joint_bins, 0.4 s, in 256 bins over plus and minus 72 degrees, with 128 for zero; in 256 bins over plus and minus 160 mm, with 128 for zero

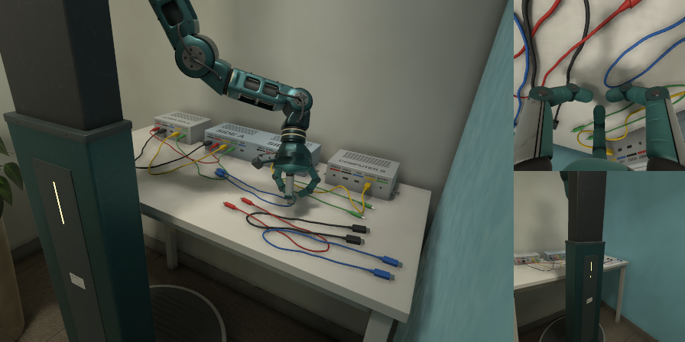R joints 66 19 56 -37 -82 -65, 190 -394 31, 9 -11 -99, 99 15 7, 22, tips 0 -19 136, 17 10 136, -16 9 137. Torso joints 840. Base. Camera -530 -605 454, 82 37 -43, 43 -90 5

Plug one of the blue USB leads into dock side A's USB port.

127 126 133 128 125 126 37 128 128 128 128 128 128 128 128 128 128 128 128 128
